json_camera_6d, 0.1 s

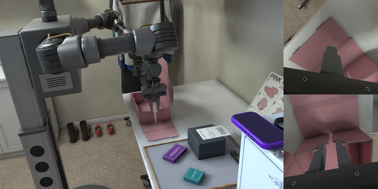R 63 70 1279, 8 91 41, -98 16 -16, 21. L 19 -49 1607, 25 94 22, 67 -1 -74, 0. Base. Camera 1491, -8 -91 -41
{"right": {"position": [0.063, 0.070, 1.279], "rotation": [0.205, 0.386, -0.899, -0.976, 0.156, -0.155], "gripper": 0.021}, "left": {"position": [0.019, -0.049, 1.607], "rotation": [0.696, -0.334, 0.636, 0.672, -0.011, -0.740], "gripper": 0.000}, "base": [0.000, 0.000, 0.000]}

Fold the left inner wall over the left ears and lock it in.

{"right": {"position": [0.064, 0.079, 1.281], "rotation": [0.204, 0.386, -0.899, -0.976, 0.152, -0.156], "gripper": 0.025}, "left": {"position": [0.022, -0.054, 1.628], "rotation": [0.854, -0.299, 0.426, 0.486, 0.164, -0.858], "gripper": 0.000}, "base": [0.000, 0.000, 0.000]}
